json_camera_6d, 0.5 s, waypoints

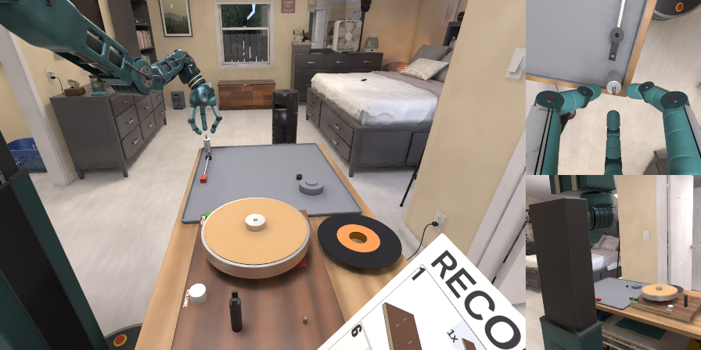R -214 -172 1024, 1 88 47, -97 -10 21, 37, tips 0 -27 153, 23 13 153, -23 13 152. Base. Camera 423, -1 -88 -47
{"arm": {"position": [-0.214, -0.172, 1.024], "rotation": [-0.233, 0.456, -0.859, -0.973, -0.104, 0.208], "gripper": 0.037, "thumb": [0.000, -0.027, 0.153], "index": [0.023, 0.013, 0.153], "middle": [-0.023, 0.013, 0.152]}, "base": [0.000, 0.000, 0.000]}

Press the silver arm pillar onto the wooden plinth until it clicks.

{"arm": {"position": [-0.215, -0.144, 1.038], "rotation": [-0.233, 0.464, -0.854, -0.973, -0.102, 0.209], "gripper": 0.030, "thumb": [0.000, -0.024, 0.153], "index": [0.021, 0.012, 0.153], "middle": [-0.021, 0.012, 0.152]}, "base": [0.000, 0.000, 0.000]}
